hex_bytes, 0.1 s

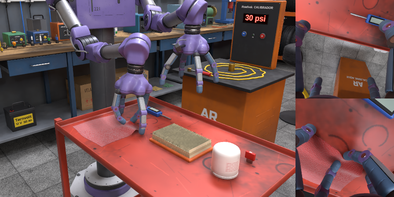R -63 443 977, -11 99 -5, 44 0 -90, 177, tips 0 -96 179, 8 1 177, 0 100 178, -28 0 179. L 165 317 1073, 0 100 0, -98 0 -19, 195, tips 0 110 179, 110 0 179, 0 -110 179, -110 0 179. Camera 1287, 0 35 94, 100 0 0

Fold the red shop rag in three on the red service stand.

7F080680F80080080018E800800800800800800800800800800800800800800800800800800000800800800800800800800800800800800800
